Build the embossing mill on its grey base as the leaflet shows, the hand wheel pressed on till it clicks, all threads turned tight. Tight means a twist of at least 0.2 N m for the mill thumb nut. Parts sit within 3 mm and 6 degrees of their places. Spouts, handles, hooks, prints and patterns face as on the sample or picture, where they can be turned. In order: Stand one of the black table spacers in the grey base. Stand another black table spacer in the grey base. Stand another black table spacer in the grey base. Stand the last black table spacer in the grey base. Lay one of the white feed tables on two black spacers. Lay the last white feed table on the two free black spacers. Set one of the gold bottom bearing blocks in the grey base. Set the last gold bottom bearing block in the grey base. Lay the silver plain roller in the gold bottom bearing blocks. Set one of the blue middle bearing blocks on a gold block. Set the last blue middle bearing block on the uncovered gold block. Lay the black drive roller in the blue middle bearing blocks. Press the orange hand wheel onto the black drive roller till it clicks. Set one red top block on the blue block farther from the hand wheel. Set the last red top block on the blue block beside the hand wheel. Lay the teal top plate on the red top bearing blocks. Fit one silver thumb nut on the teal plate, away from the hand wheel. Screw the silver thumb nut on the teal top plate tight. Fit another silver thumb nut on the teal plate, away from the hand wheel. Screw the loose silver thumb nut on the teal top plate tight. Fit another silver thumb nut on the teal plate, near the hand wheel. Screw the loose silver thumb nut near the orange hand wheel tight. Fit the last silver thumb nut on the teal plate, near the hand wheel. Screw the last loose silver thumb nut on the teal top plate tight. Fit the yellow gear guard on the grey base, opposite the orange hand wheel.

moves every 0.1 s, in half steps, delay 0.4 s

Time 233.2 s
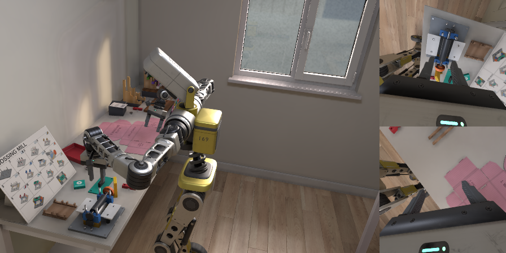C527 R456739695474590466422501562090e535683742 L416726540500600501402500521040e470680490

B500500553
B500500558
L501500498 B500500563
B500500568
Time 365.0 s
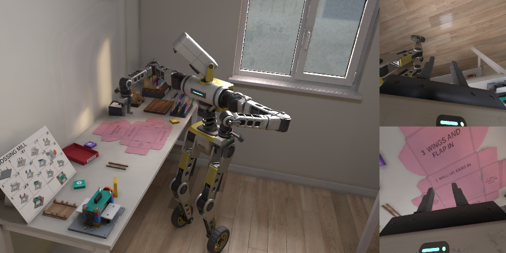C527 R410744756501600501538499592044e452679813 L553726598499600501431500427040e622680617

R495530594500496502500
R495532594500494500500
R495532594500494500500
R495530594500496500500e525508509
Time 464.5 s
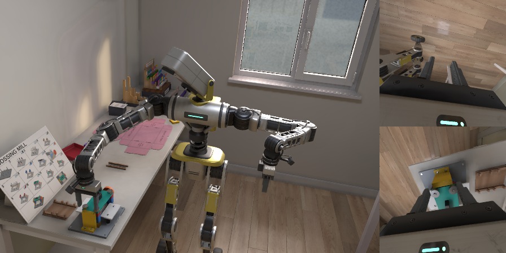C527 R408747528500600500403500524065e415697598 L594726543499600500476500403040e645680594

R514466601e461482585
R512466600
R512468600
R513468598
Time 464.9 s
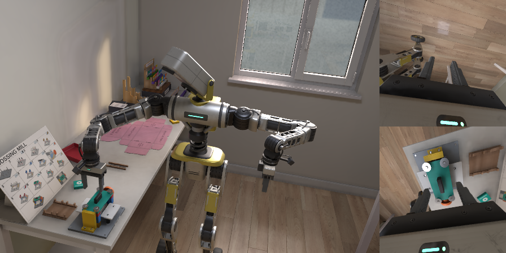C527 R410737546500600500403500524065e403696614 L594725543499600500476500403040e645680594

R511470587
R509476573
R507484552
R504490532
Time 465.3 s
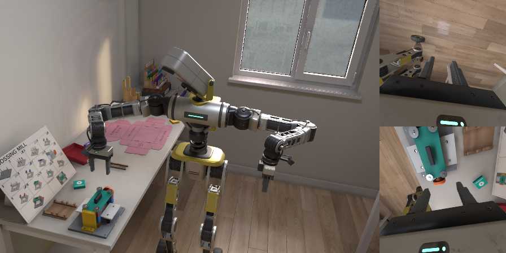C527 R413729571500600499403500524065e395690639 L594726543499600500476500403040e645680594

R502494514
R500498503
hold
hold
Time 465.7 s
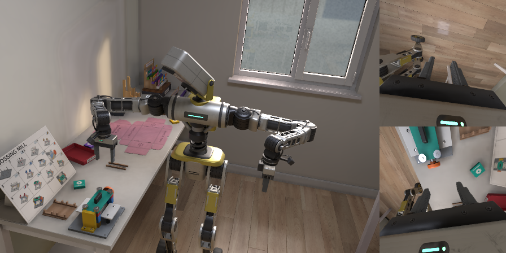C527 R415725583500600500403500524065e394684651 L594726543499600500476500403040e645680594

hold
hold
hold
hold
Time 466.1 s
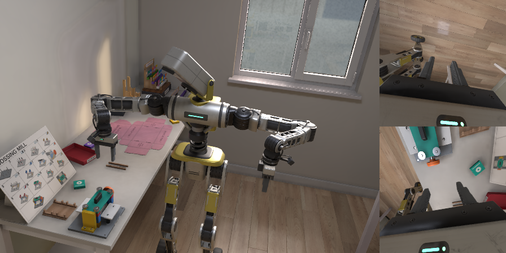C527 R415725584500600500403500524065e394684651 L594726543499600500476500403040e645680594

hold
hold
hold
hold
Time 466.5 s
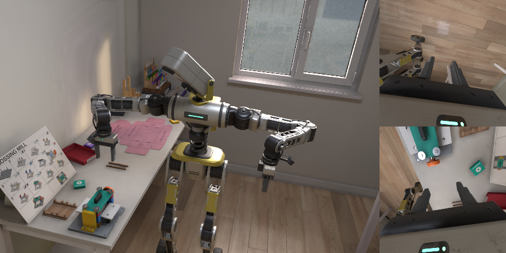C527 R415725584500600500403500524065e394684651 L594726543499600500476500403040e645680594

done
